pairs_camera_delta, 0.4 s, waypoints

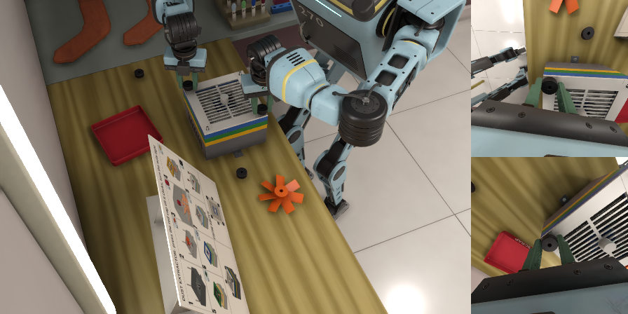R -136 -210 1508, 0 59 81, 100 8 -6, 30. L 73 -136 1455, 1 58 81, -98 16 -11, 30. Base. Camera 1240, 0 -59 -81

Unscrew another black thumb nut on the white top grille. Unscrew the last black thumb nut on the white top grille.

R: position x=-1 y=+1 z=+1 rotation rx=+0.0 ry=-4.8 rz=-5.8 grip=-30 | L: position x=+0 y=+1 z=+0 rotation rx=+0.2 ry=-5.0 rz=-5.1 grip=-29 | base forward=+0 left=+0 turn_left=+0.0
